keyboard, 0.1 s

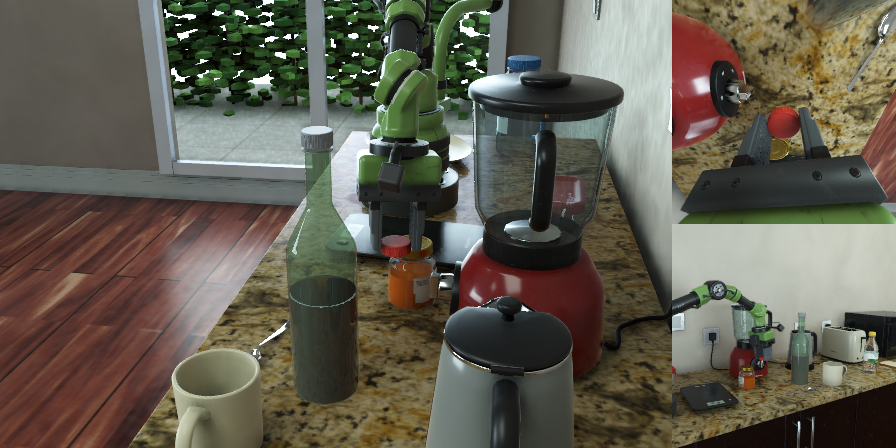R 63 359 805, -4 99 -13, -100 -4 -2, 36. Camera 1316, -1 39 92, 100 3 0

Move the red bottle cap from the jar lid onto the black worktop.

> a2 f8 s5 q7 x4
